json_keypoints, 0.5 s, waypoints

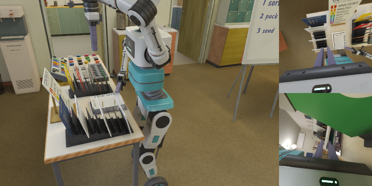R 216 -99 859, 38 92 -12, 3 -14 -99, 18. L 361 146 1267, 0 0 -100, 6 -100 0, 14. Base. Camera 425 1107 1540, -26 -83 -49, -96 29 3
{"right": {"points": [170.7, -209.4, 872.9, 215.8, -96.7, 878.0, 217.0, -102.0, 840.0]}, "left": {"points": [360.7, 145.3, 1386.9, 362.1, 129.1, 1266.9, 360.0, 162.7, 1267.0]}, "base": [0.0, 0.0, 0.000]}

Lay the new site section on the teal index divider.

{"right": {"points": [166.7, -243.3, 874.5, 209.8, -129.8, 879.7, 211.4, -135.1, 841.7]}, "left": {"points": [360.9, 145.3, 1387.0, 362.1, 129.1, 1266.9, 360.0, 162.7, 1267.0]}, "base": [-0.1, 0.0, 0.000]}
